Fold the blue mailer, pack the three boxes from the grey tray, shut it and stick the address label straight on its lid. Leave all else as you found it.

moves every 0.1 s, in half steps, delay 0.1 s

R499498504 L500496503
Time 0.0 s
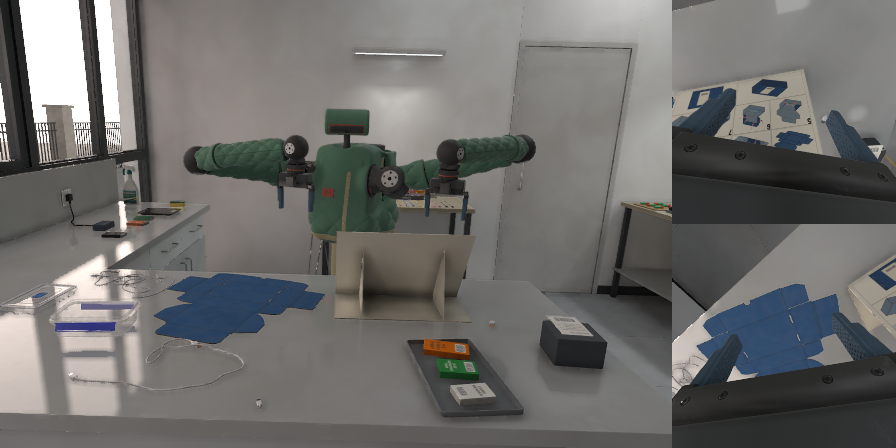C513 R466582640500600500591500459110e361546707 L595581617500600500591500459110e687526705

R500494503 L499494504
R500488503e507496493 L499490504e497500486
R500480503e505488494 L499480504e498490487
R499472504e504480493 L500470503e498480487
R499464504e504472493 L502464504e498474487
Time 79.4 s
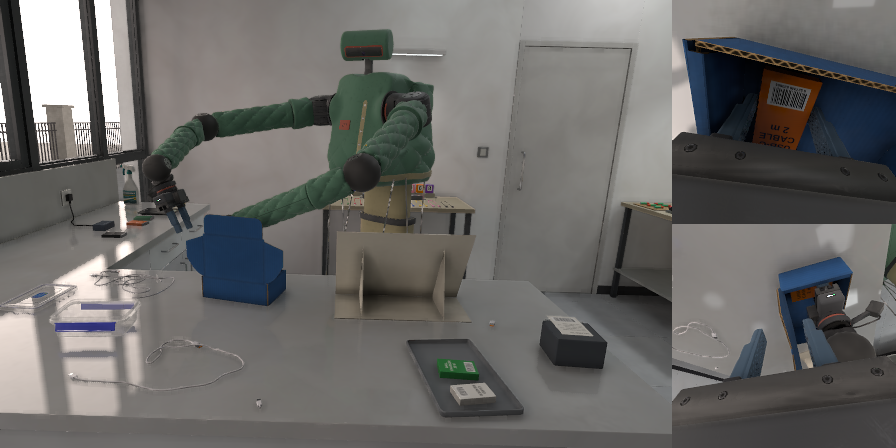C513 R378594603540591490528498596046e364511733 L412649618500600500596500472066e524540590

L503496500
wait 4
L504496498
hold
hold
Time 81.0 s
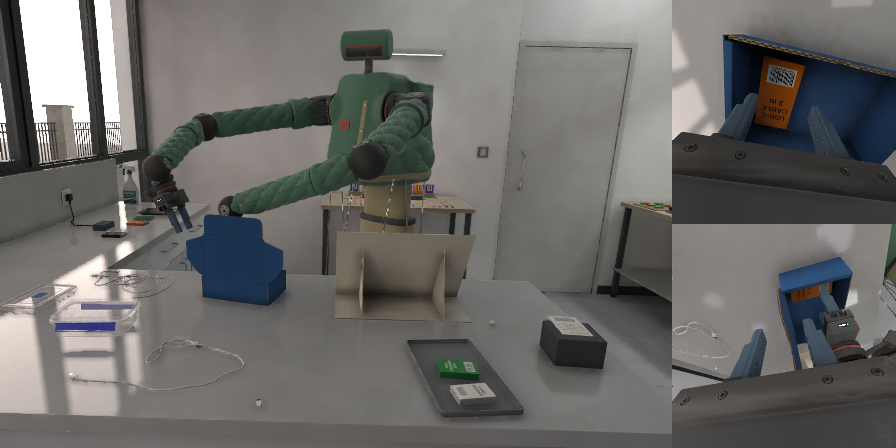C513 R378594603540591490528498596046e364511733 L415630617500600500596500471062e528530585

L597442490500516500510
L613448485500520500500e589466463
L620452483501522499500e595462466
L620452483501522499500e598464471
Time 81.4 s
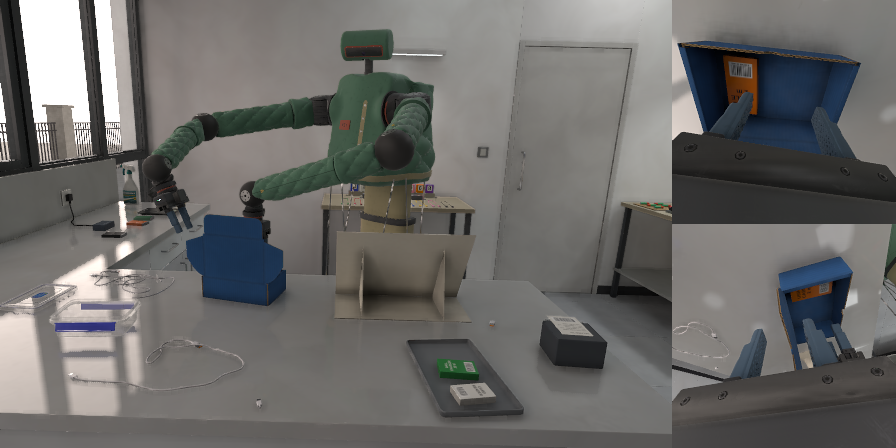C513 R379594603540591490528498596046e364511733 L435618614499600500591500459072e545521576

L615450482501522499500e601468477
L614442475501522499500e603462481
L607438471501520499500e604460485
L596434461499520499500e596460491
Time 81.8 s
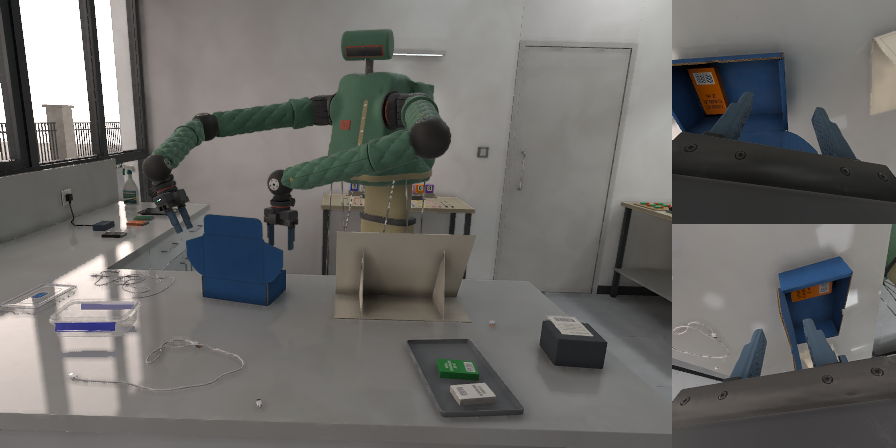C513 R379594603540591490528498596046e364511733 L459607610500600500584500445072e569512570

L586436446499522499500e592458495
L564446426501522499500e574466500
L548460405501522499500e558472502
L534474390500522497500
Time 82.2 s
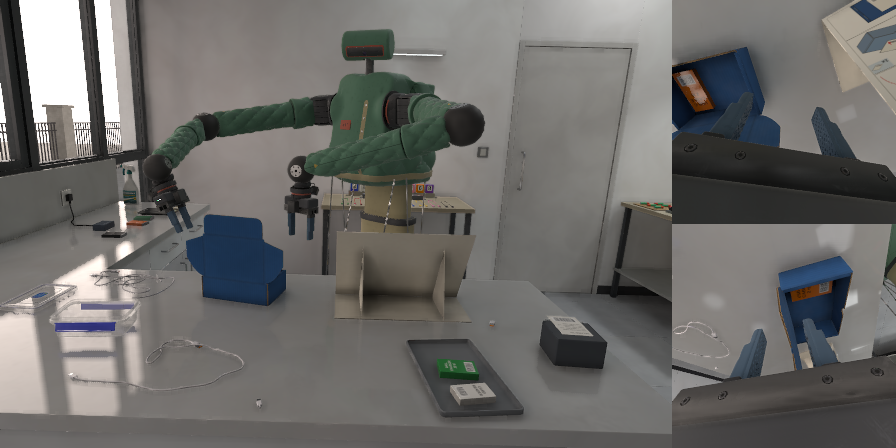C513 R379594603540591490528498596046e364512733 L475595596500600500574501433072e591503569

L527484383499522499500
L528494382500520500500
L536506383500520500500e524500503
L544516385500522500500e514502502
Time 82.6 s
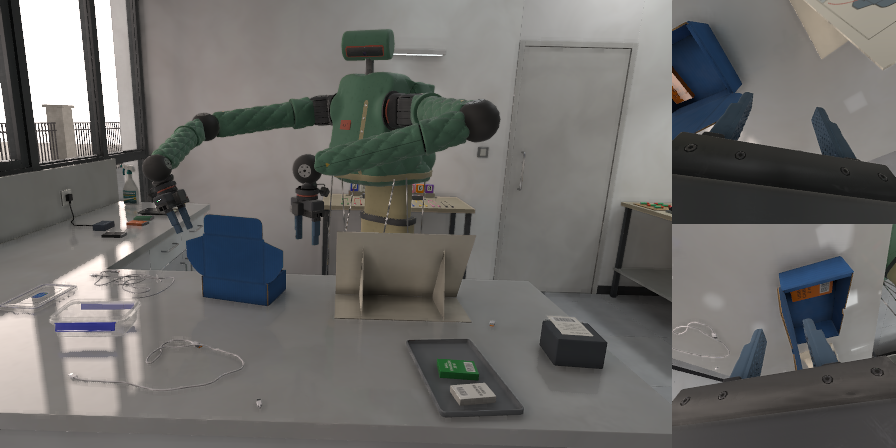C513 R379594603540591491528498596046e364512732 L481594571500600501563501422072e602500570

L547522388497522500500e511506502
L557526398497520500500e516512504
L569526406497522500500
L583528416500522500500
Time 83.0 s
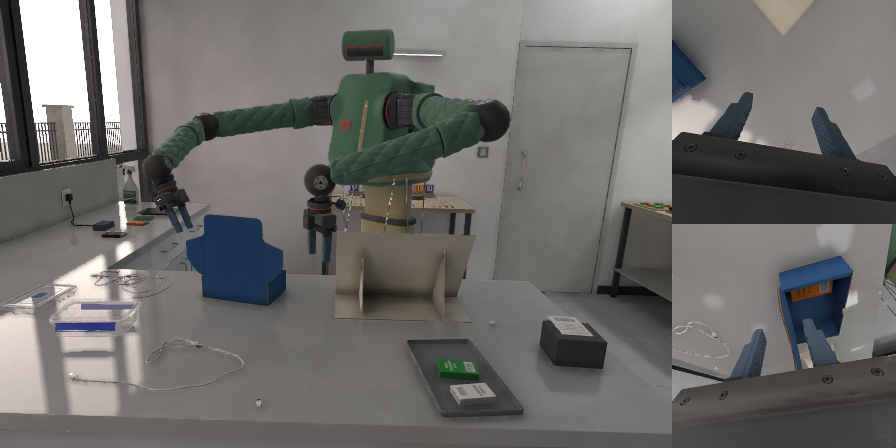C513 R379594603539591490528498596046e364512733 L492599548500600500550500413072e609499571

L591526429500520500500e534514510
L601528433499520499500e540510513
L603528437497522500500e537512513
L604528436499522501500e533512512
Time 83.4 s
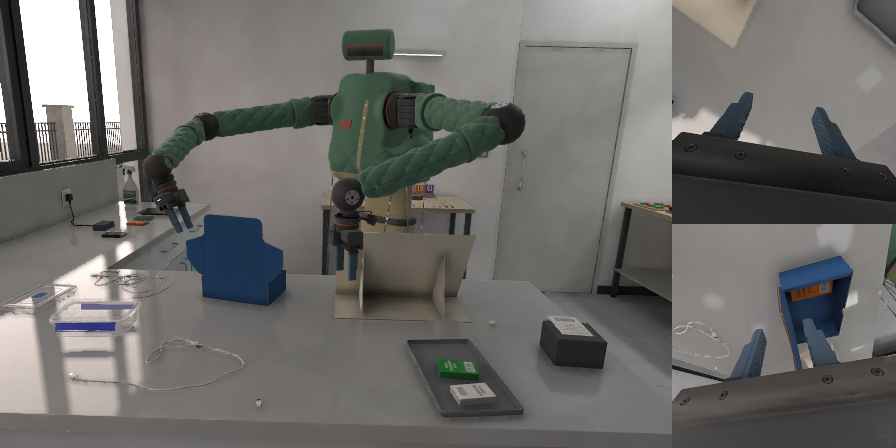C513 R379594603540591491528498596046e364511733 L512606532500600500536500407072e621501575

L601526436500520500500e524508509
L602528434499520499500
L603526437499522499500
L604526436500522500500
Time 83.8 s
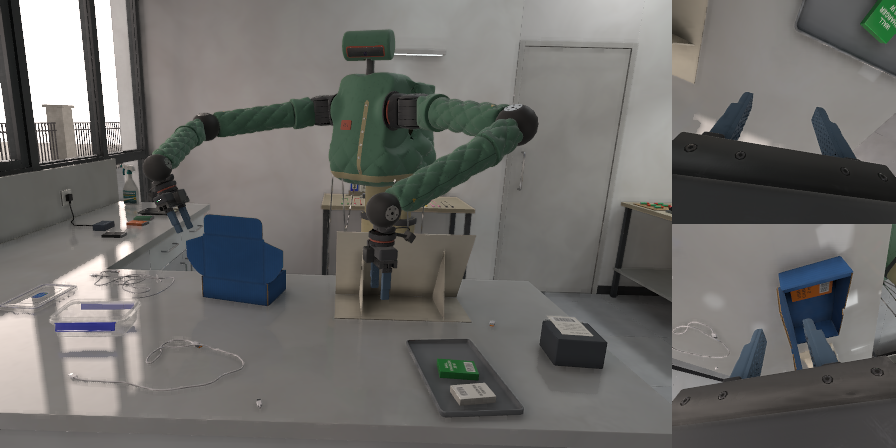C513 R379594603540591490528498596046e364512733 L534612518500600500521500402072e631502579

L607528435500522500500e509514505
L604528436499522499500e499516501
L598524439497520500500e491514497
L596524442500518500500e489518498
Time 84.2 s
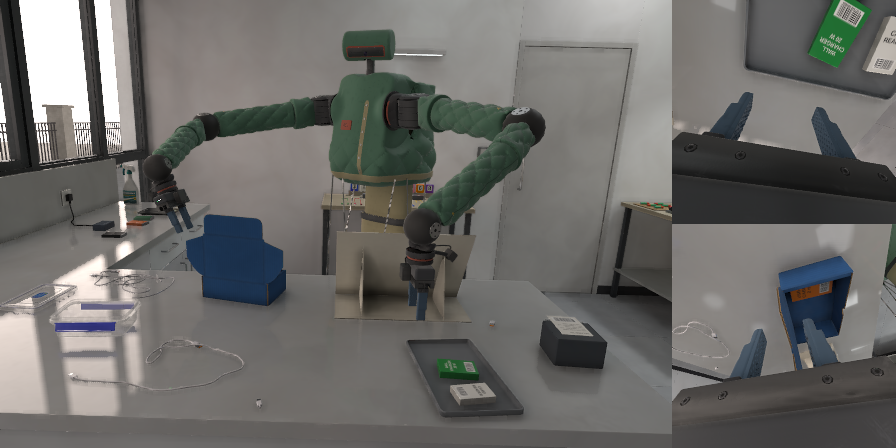C513 R379594603540591490528498596046e364512733 L556619504500600500505500400072e638504582

L585522448499518499500e483520495
L571516457499514499500
L555510467497512500500
L539508479
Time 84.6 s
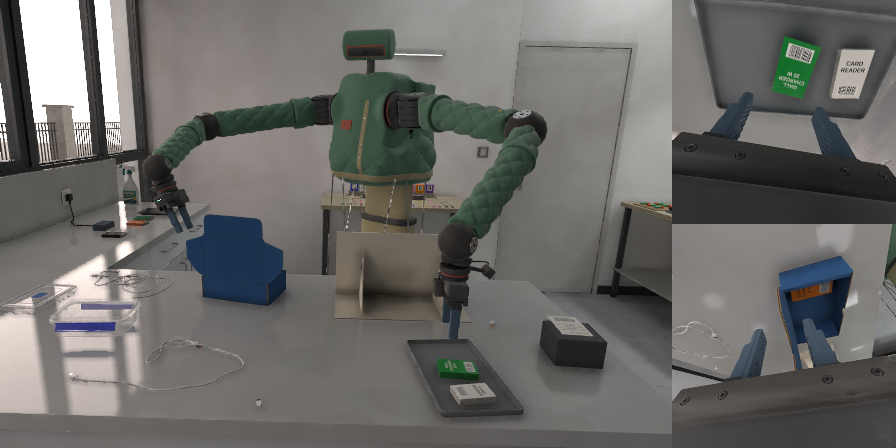C513 R379594603540591491528498596046e364512733 L573624493500600500493500400072e640506583

L522502488500504500500
L508498497
hold
hold
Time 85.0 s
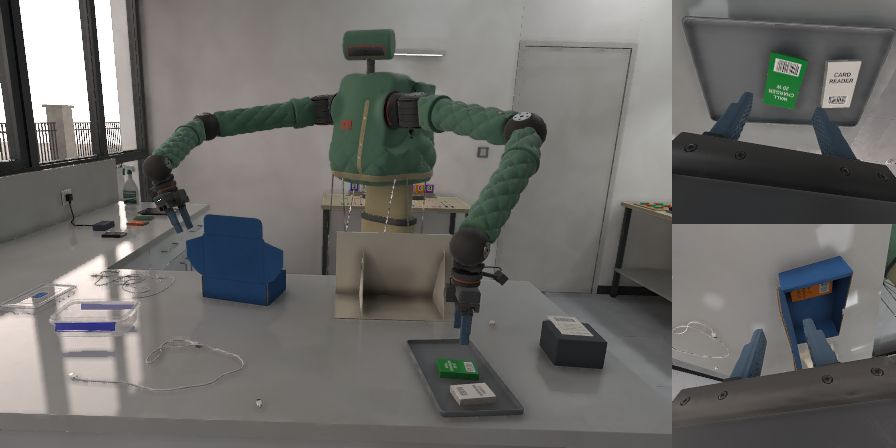C513 R379594603540591491528498596046e364512733 L577625490500600500490500400072e640507583

hold
hold
L499494504
L497494506
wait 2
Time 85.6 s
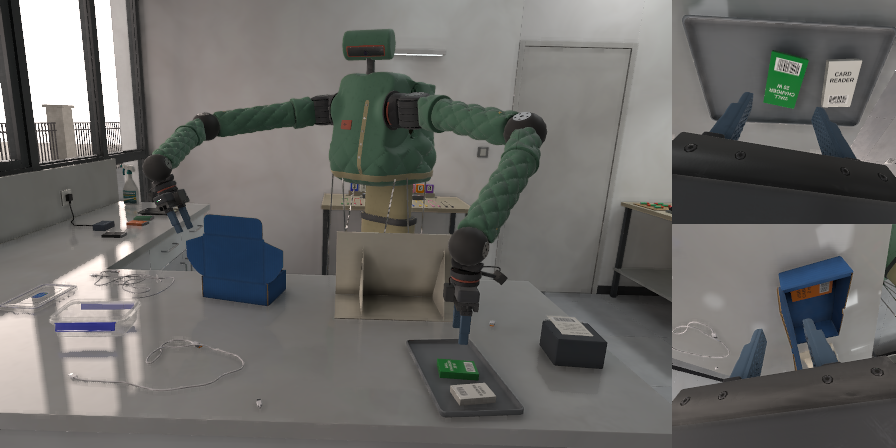C513 R379594603540591491528498596046e364512733 L576625490500600500490500400072e640507583

hold
L500512503
L502532504
L502558504
L500574503e441548481
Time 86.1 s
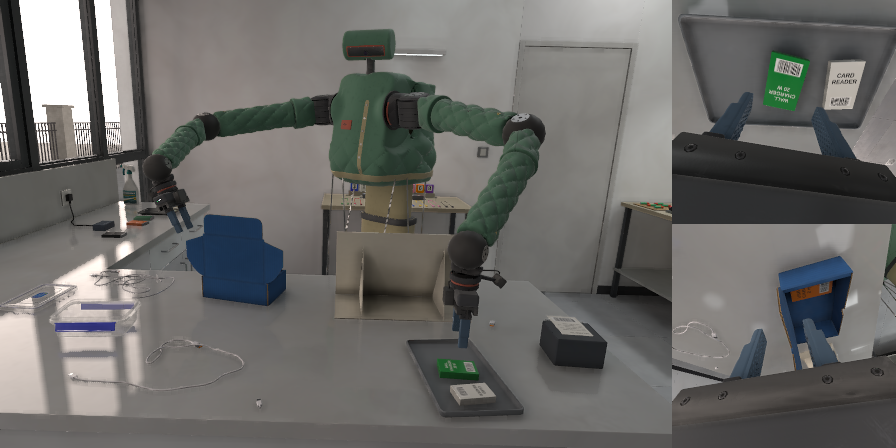C513 R379594603540591490528498596046e364512733 L576629490500600500490500400072e638509583

L500574503e438550481
L500560503e444546486
L502542504e453540489
L500528506e459534492
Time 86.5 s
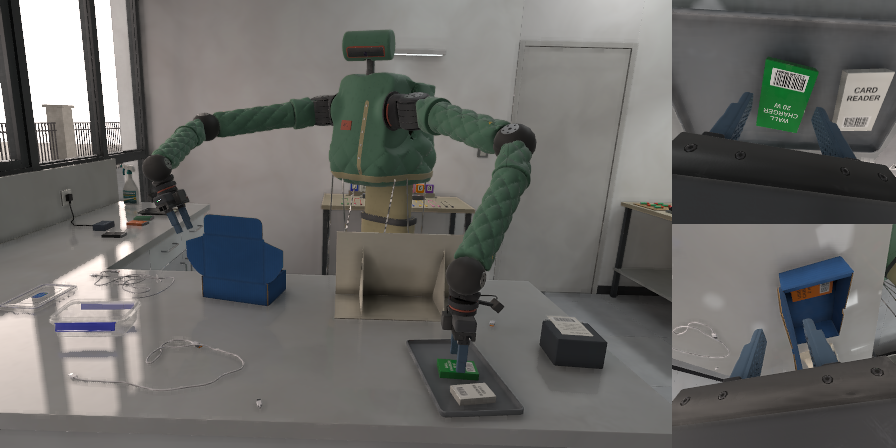C513 R379594603540591491528498596046e364512733 L577644490500600501491501400072e631516581

L500512503e464528491
L499502504e469522493
Le471520492
L500496503
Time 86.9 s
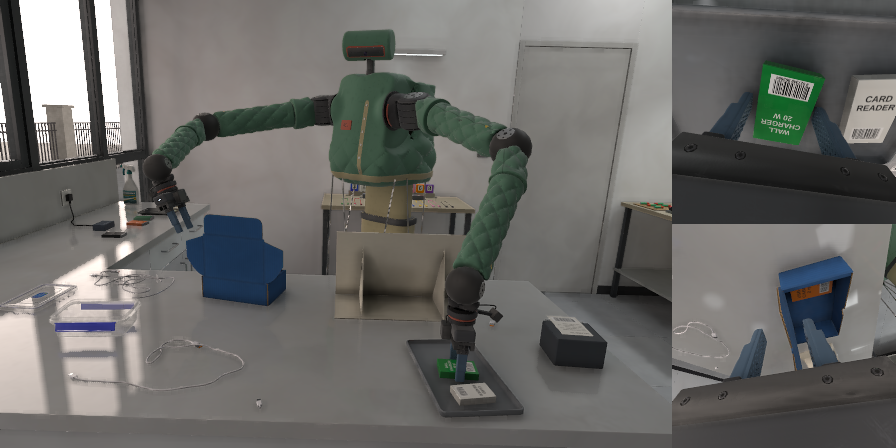C513 R379594603540591490528498596046e364512733 L577649490500600500490500400072e629518580

L500496503500500500496
hold
hold
L500494503499500499496
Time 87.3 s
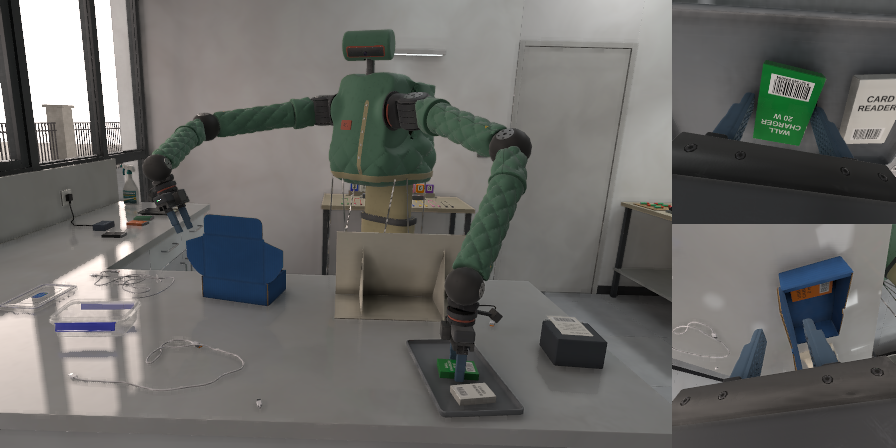C513 R379594603540591491528498596046e364512733 L576649490500600500490500400068e629519580

hold
L500494503500500500496
hold
L502496504500500500496
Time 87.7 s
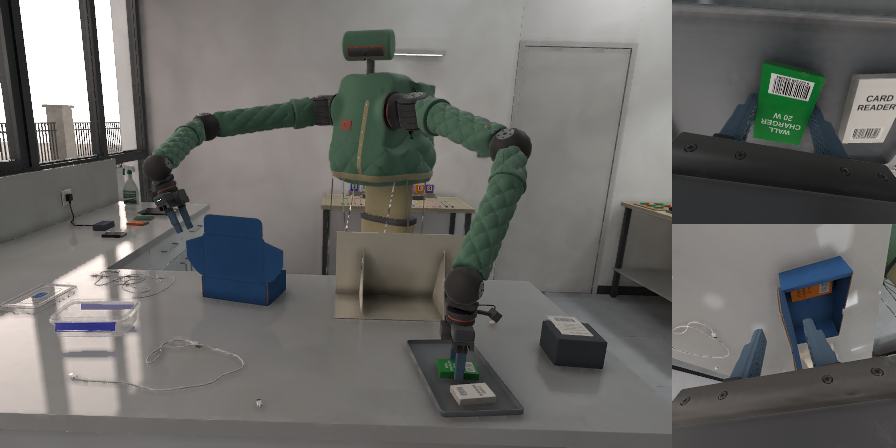C513 R379594603540591491528498596046e364512733 L576649490500600500490500400060e629518580

hold
L500496503500500500496
L500496503
L500496503500500500496
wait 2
L500474503
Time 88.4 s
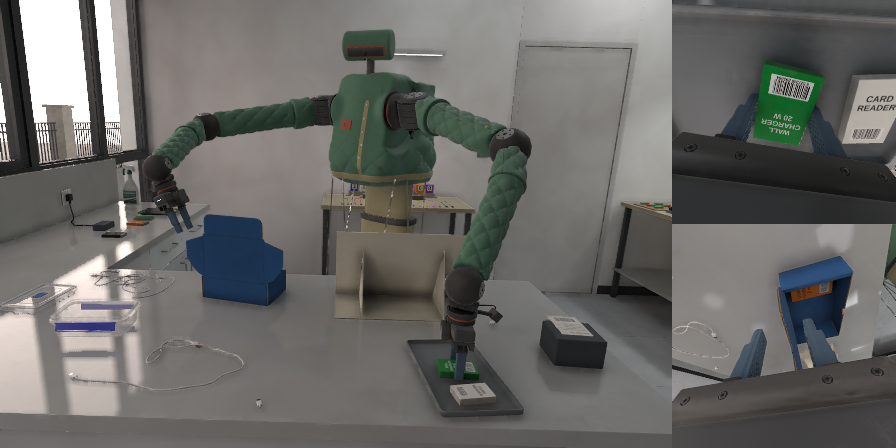C513 R379594603540591491528498596046e364512733 L577649490500600500490500400058e629519580

L496450507500498500500
L478426518497494500500
L454414531497490500500e504464496
L431414548500484500500
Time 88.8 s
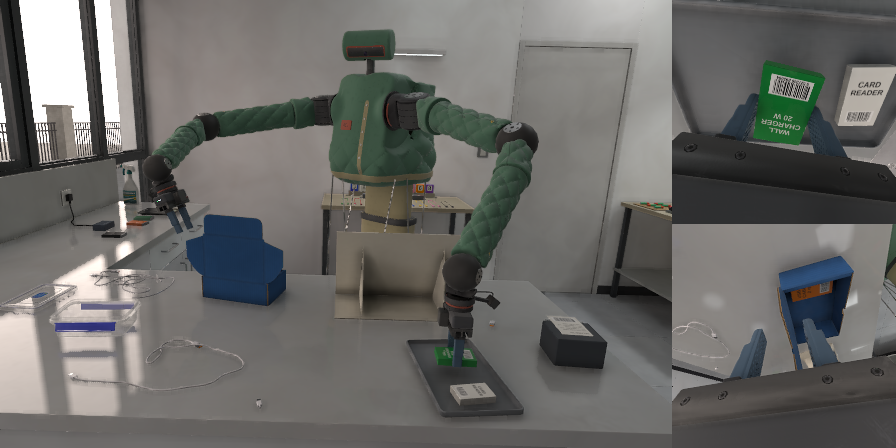C513 R379594603540591491528498596046e364512733 L574639492500600499493499400058e634514581

L417424557503478500500
L407436564501476499500
L403444566500478500500e473488485
L400452566500478500500e458490480
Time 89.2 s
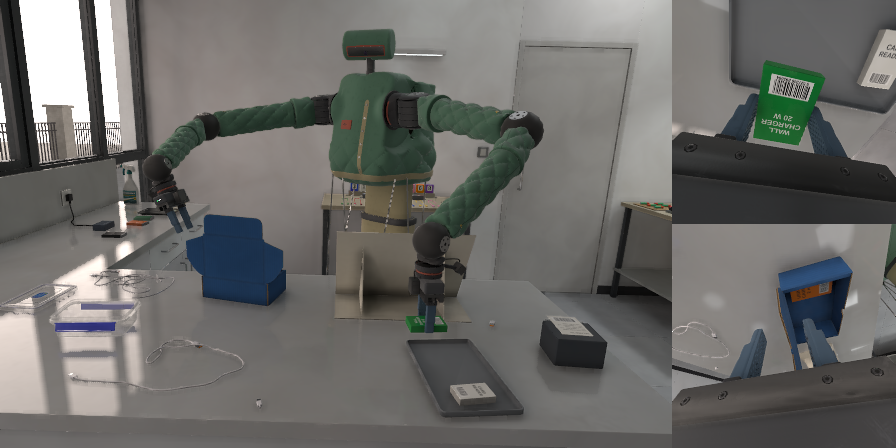C513 R379594603540591491528498596046e364512733 L556625504501600499509499400058e637507582

L398454569501478501500e454494479
L396456570501478501500e451496479
L396456573500476500500e443502476
L398454571500476500500e440498477
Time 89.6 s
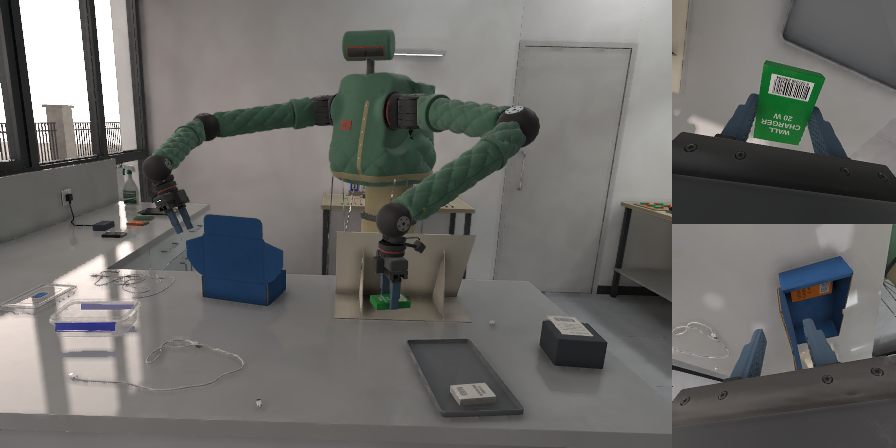C513 R379595603540591491528498596046e364512733 L535616518500600500525500403058e633503579

L396456570500478500500e433500475
L399460570500478500500e430504476
L396456570501478501500e423498474
L398458569501478501500e421496476
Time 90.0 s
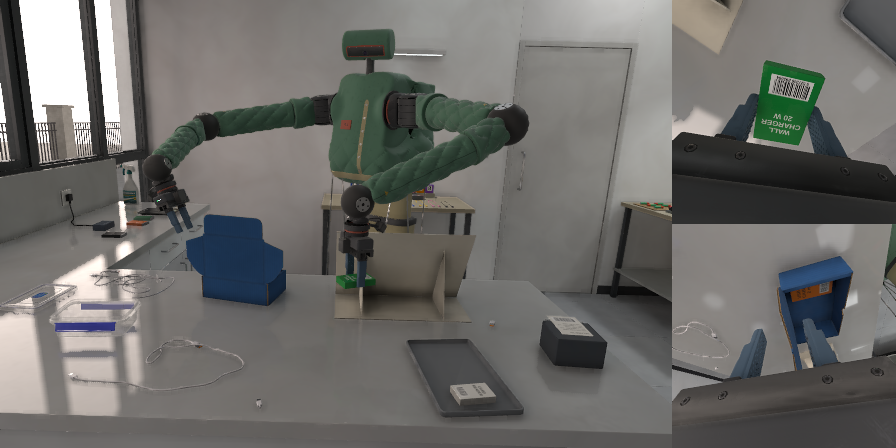C513 R379594603540591491528498596046e364512733 L513608532500600499541499409058e623502576

L399456570500476500500e417498477
L408458581500476500500e420500480
L421460588500478500500e430498484
L434462603500478500500e443500488
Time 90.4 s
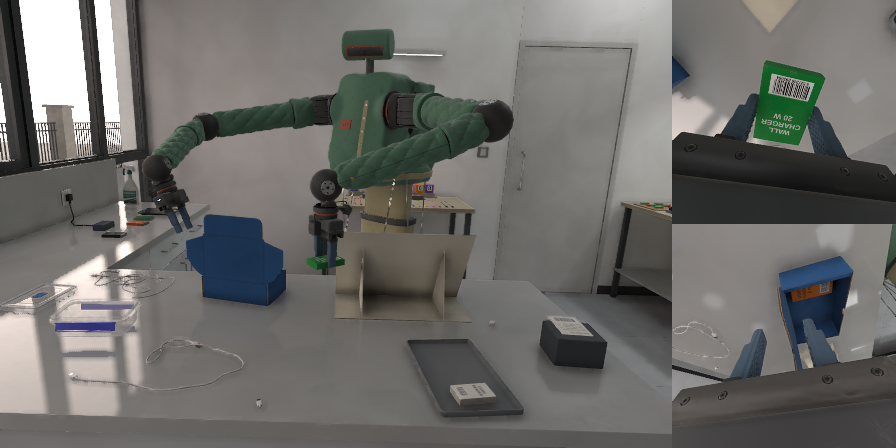C513 R379594603540591491528498596046e364511733 L493600547500600500556500417058e611499572

L446464614500478500500e452502490
L456470618500478500500e453502492
L459476620500478500500e446502491
L464488620501476501500e445506492
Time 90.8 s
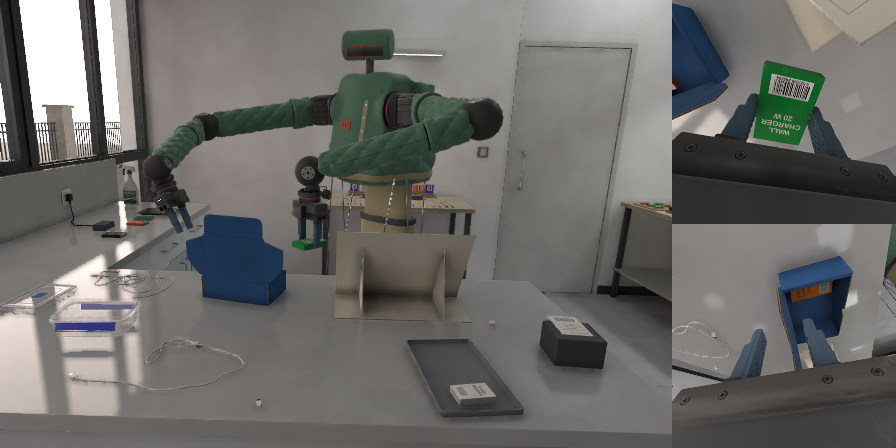C513 R379594603540591491528498596046e364511733 L482593570500600499568499427058e604498570

L470502626503476500500
L473510625501476499500
L470524620500478500500
L454538599500478500500e409538497
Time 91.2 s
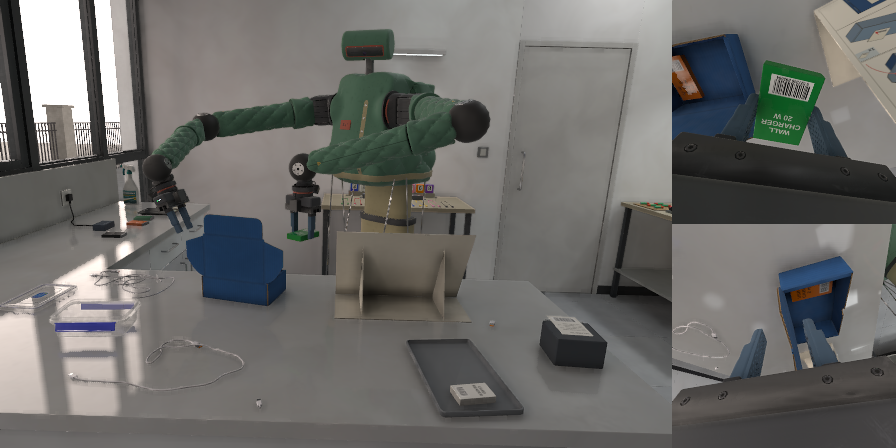C513 R379594603540591491528498596046e364512733 L475595595501600500580499440058e594500569

L433550572500478500500e392542501
L414562551500478500500e383548505
L405570537501476501500e382556513
L406570519500478500500
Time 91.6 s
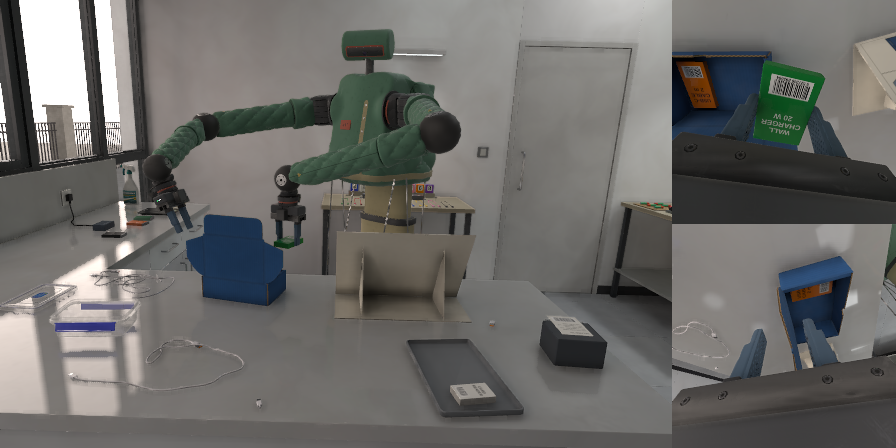C513 R379594603540591491528498596046e364512732 L460607609501600500589499454058e575508569

L412566503499480501500
L425556496499482501500
L442548492499486501500
L456540489499488501500
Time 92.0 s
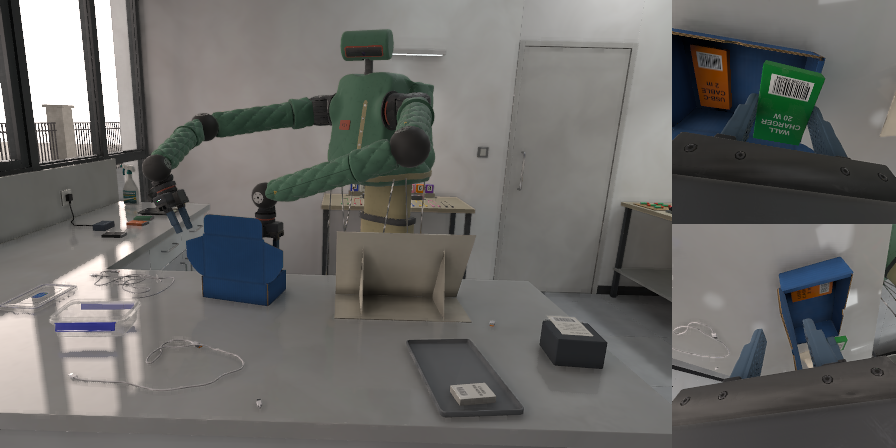C513 R378594603540591490528498596046e364511733 L442621610501600500594499467058e556518573

L470544488500490503500e455534519
L488552486
L508560486
L518560487
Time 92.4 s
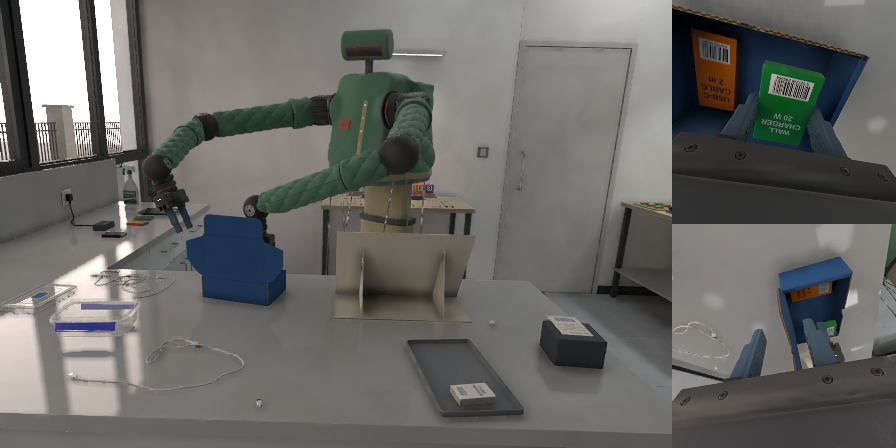C513 R378594603540591490528498596046e364511733 L437632608500600501596500472058e549524576

L517554488
L512546492e486530512
L508540497e481524512
L504532498
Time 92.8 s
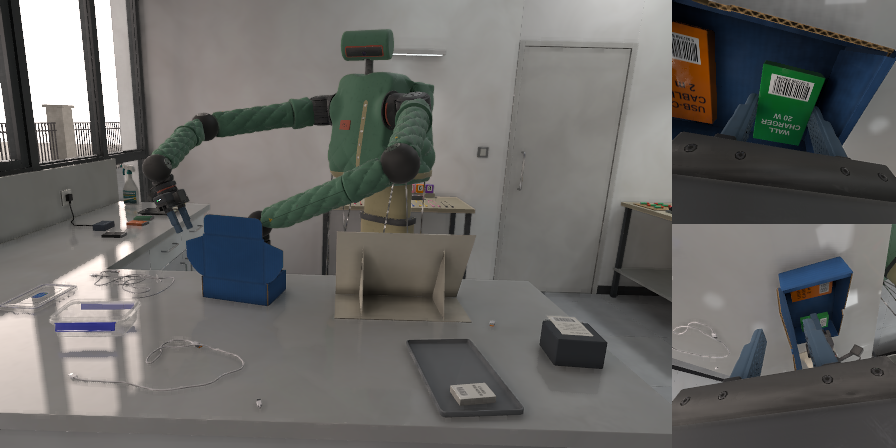C513 R379594603540591490528498596046e364511733 L439644605500600500596500472058e550531577

L503528503
L501516501
L503506500499500499510
L503500500500500500505
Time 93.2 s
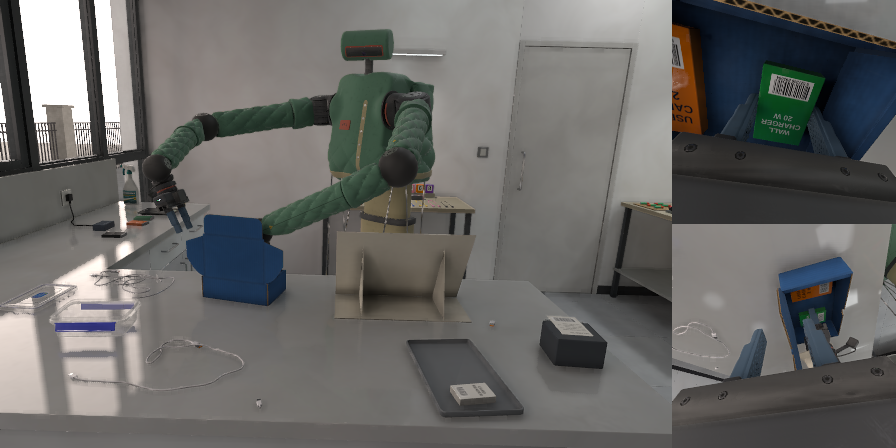C513 R378594603540591490528498596046e364511733 L440649605500600500596500472058e549534579

hold
hold
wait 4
L503498500
hold
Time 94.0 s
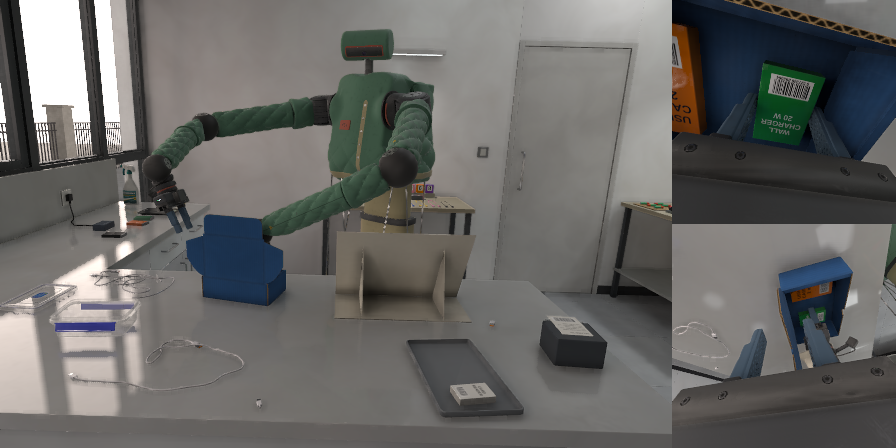C513 R379594603540591490528498596046e364511733 L440649605500600500596500472063e549534579

hold
L503498503
hold
L501494501
L501480501
L503462500
L503434500e497472492
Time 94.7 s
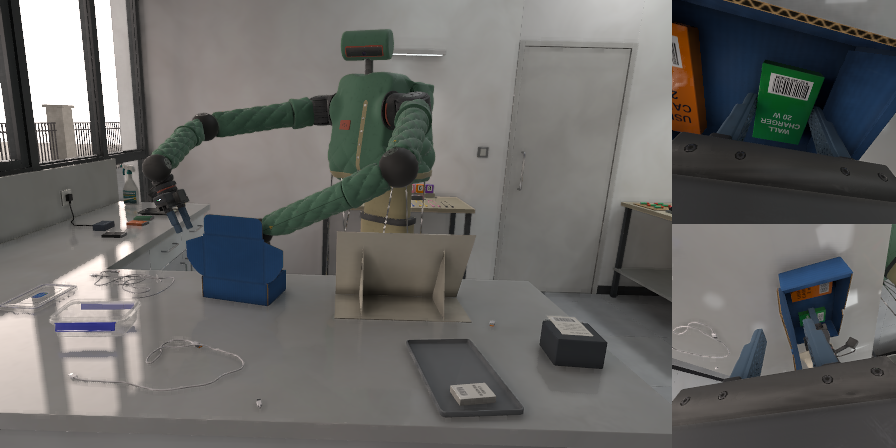C513 R378594603540591490528498596046e364511733 L440648605500600500596500472063e550534579

L504410501e502456486
L516398509500508500500
L535396516500516500500
L556398522500526500500e543448480
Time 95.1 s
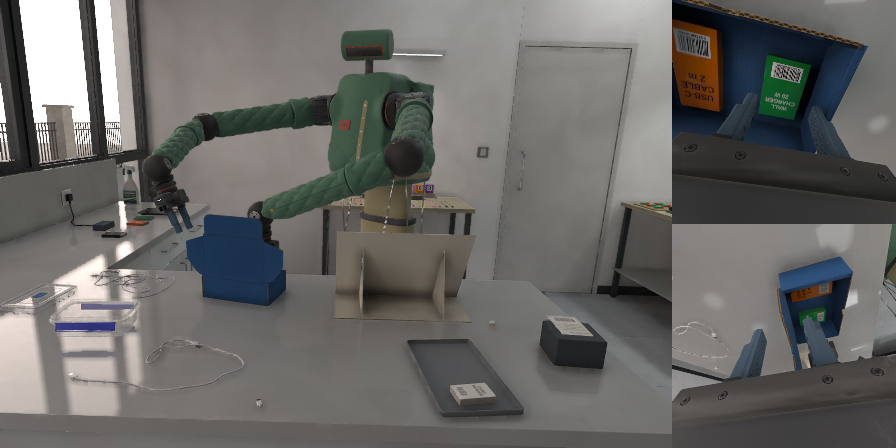C513 R379594603540591490528498596046e364512733 L441632605500600500595500470063e553525575

L573406524500536500532e550444481
L585410514499542499500
L592412498501544499500
L593422477501544499500
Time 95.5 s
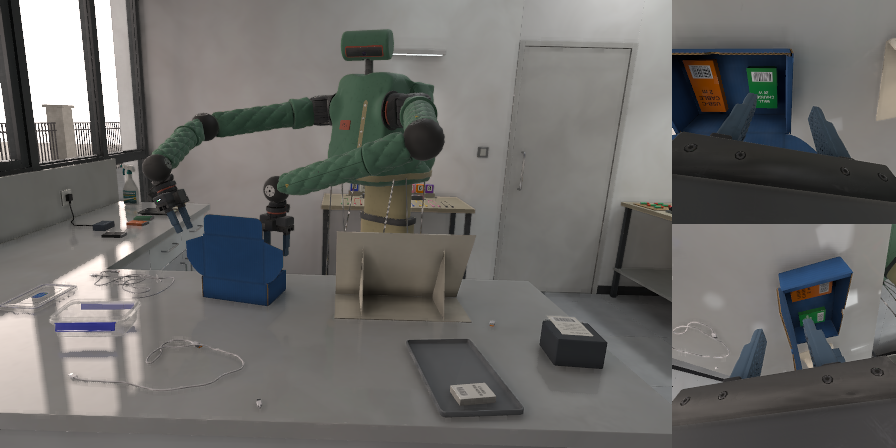C513 R379594603540591490528498596046e364511733 L455612609499600499586500448071e567512570

L592428454501544499500e593452494
L575442431501544499500e581458499
L554454410501544499500e565464501
L539468391499544499500e550476503
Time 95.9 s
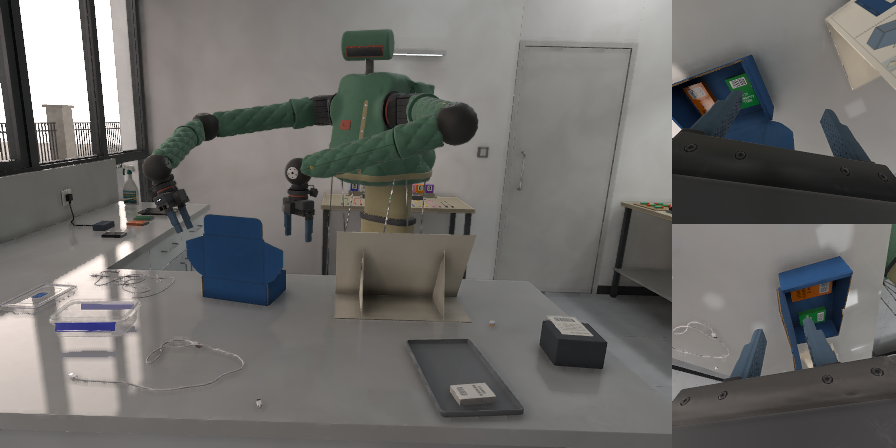C513 R379594603540591490528498596046e364512733 L473597601500600500565500424095e588501569

L528480382499544499500e533488503
L528494379500542500500e524496503
L534506381500542500500e521504504
L543516384499544499500e514506502
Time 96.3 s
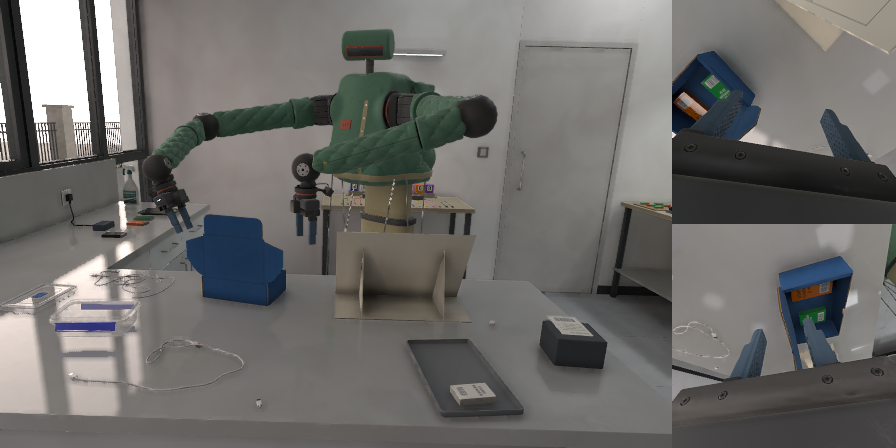C513 R379594603540591491528498596046e364512732 L480593576500600501538501408095e600497570

L548524387499544499500e511512502
L556526391499544501500e516516504
L566524394499544501500e516514504
L575524405497544500500e520512505
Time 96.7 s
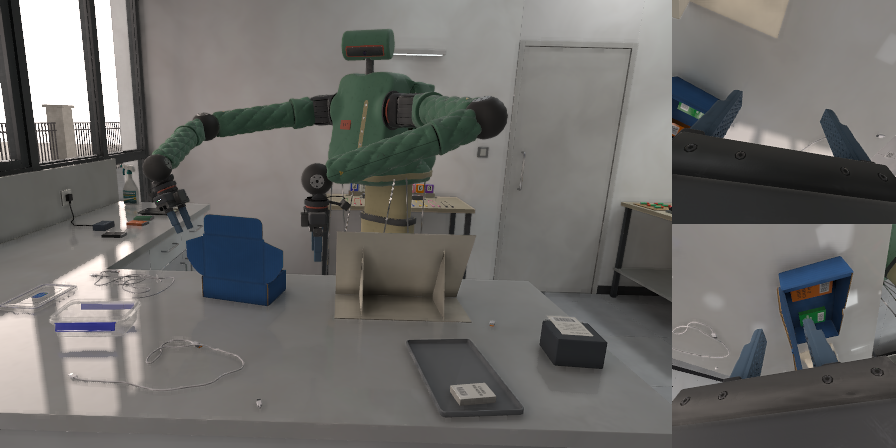C513 R379594603540591491528498596046e364511733 L490599551500600501507501400095e608497571

L587524409497544500500e529514508
L592524416500544500500e526514508
L595524416500544500500e523518508
L595524416499546499500e514516505
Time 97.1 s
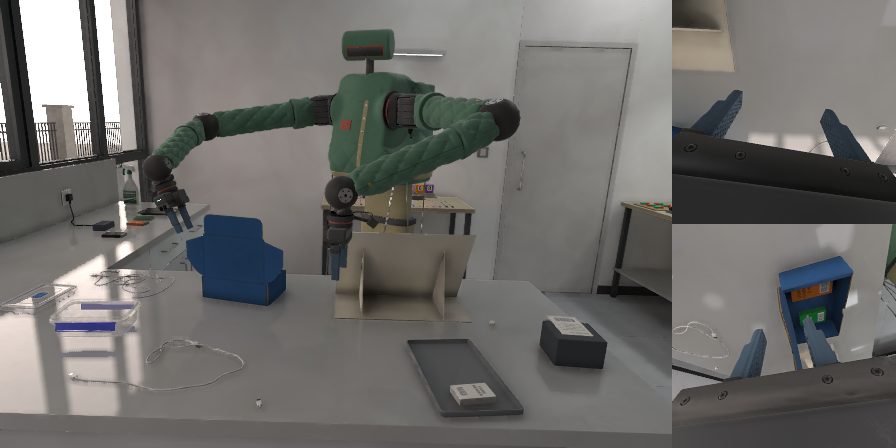C513 R379594603540591491528498596046e364511733 L507604531500600501476500403095e617499574

L592524419497544500500e510516504
L592522416499544501500e506518503
L595524416500544500500e499522501
L592524419499544499500e490522499
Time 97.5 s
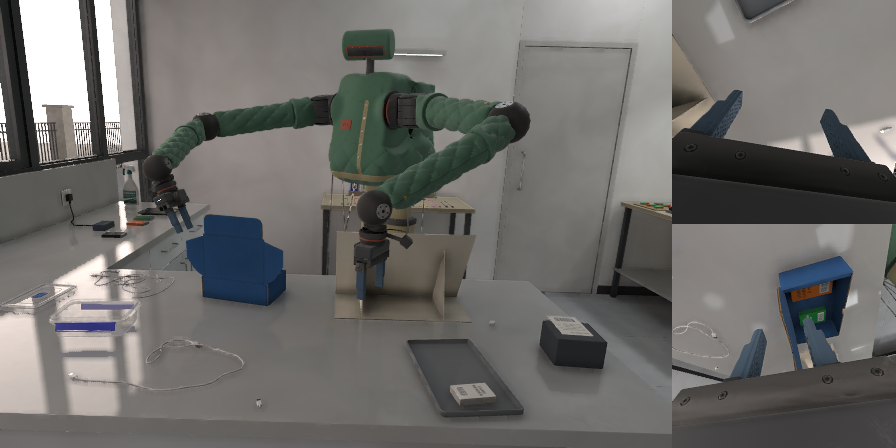C513 R379594603540591491528498596046e364512733 L527610513500600500446500416095e625501576

L592522419497544500500e489524498
L595524416497544500500e480528495
L595522416499544499500e473534494
L592520419500544500500e460532490
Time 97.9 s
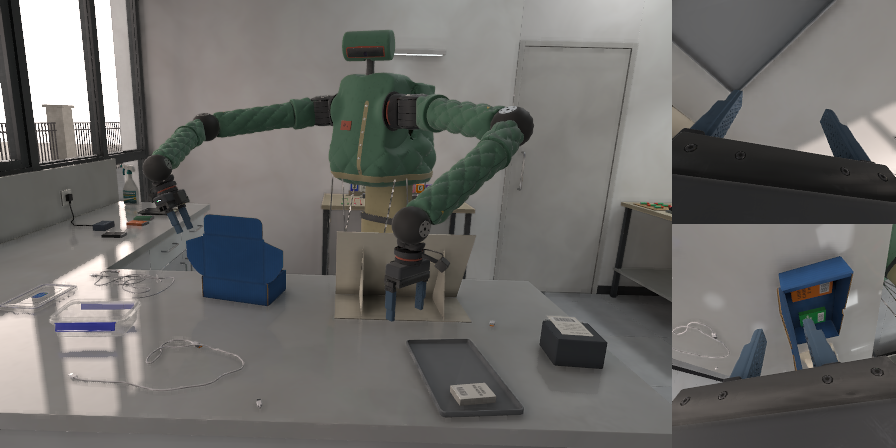C513 R379595603540591491528498596046e364512733 L547616495500600500422500437095e628504577

L592524419500544500500e453544489
L585520423497540500500e447542489
L581520431497536500500e440546488
L565512443497532500500
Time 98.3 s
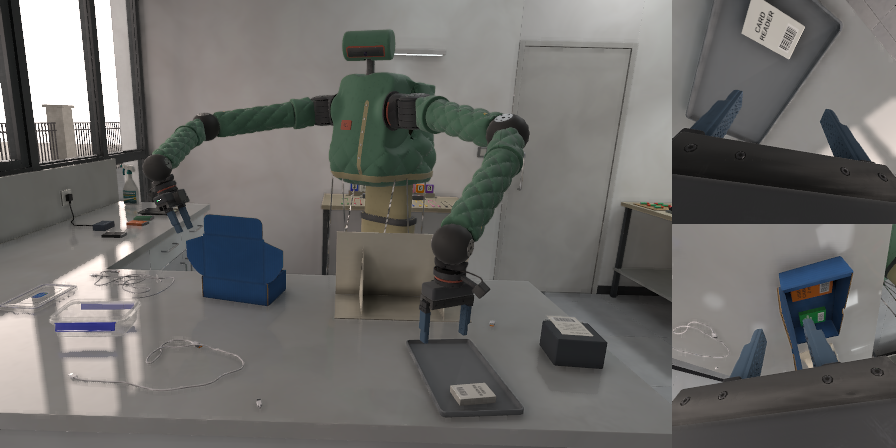C513 R379594603540591491528498596046e364512733 L566622477500600501407500464095e624509577

L550510459499524499500
L533506473499516499500
L519500485499510499500
L510498495
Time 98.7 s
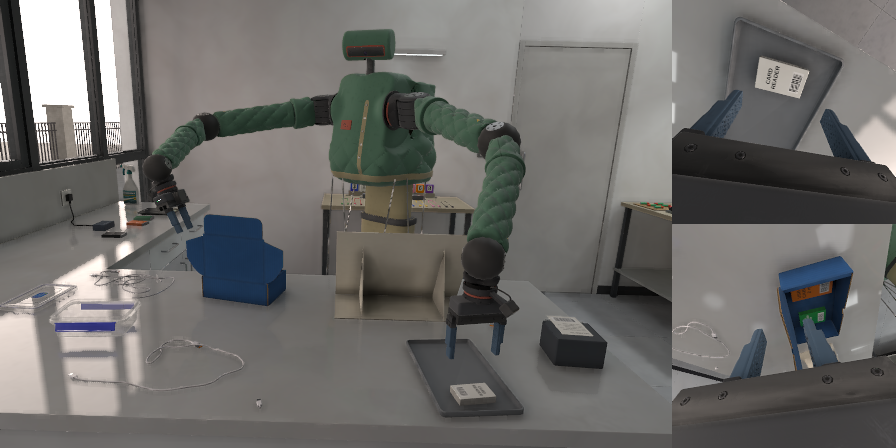C513 R379594603540591491528498596046e364512733 L578625466500600500402500482095e618515576

L504494501500502500500
hold
hold
L497512506499500499503
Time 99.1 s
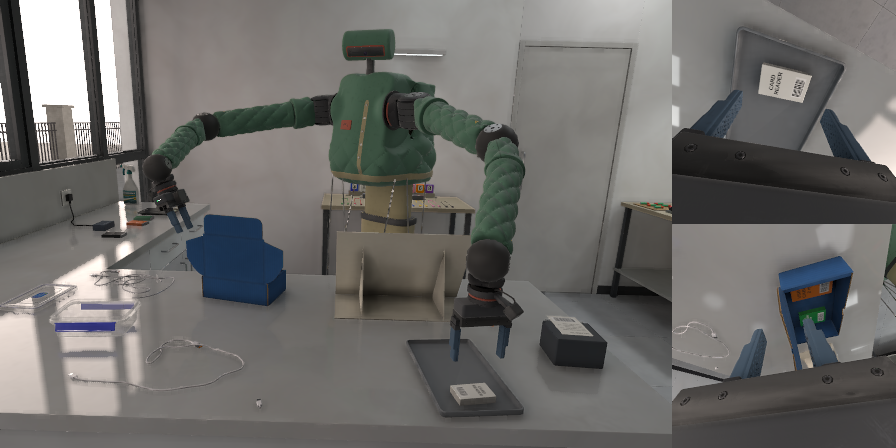C513 R379594603540591491528498596046e364512733 L579626465500600500401500484095e618516576

L499530507
L499556510500500500500
L499572510
L499572510e412574500
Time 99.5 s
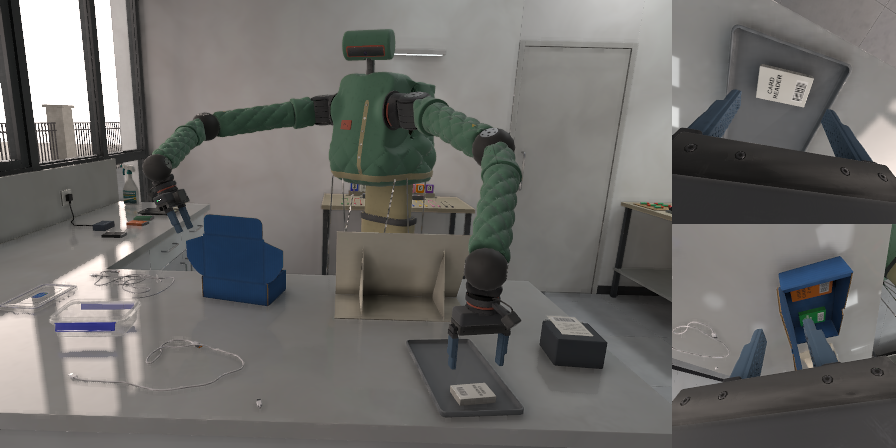C513 R379594603540591490528498596046e364512733 L579633466500600500401500484098e614520576

L500558508
L500540506
L500526508
L500510508
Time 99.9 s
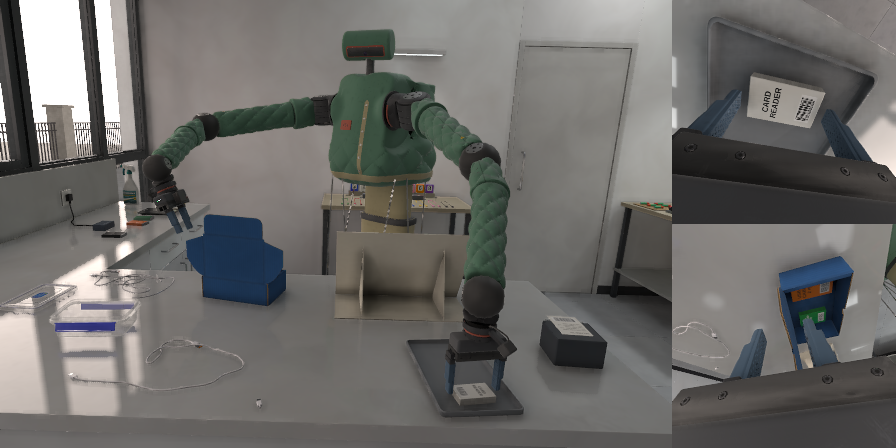C513 R379594603540591491528498596046e364512733 L579647466500600501401500484098e606530576

L502500507
hold
hold
hold
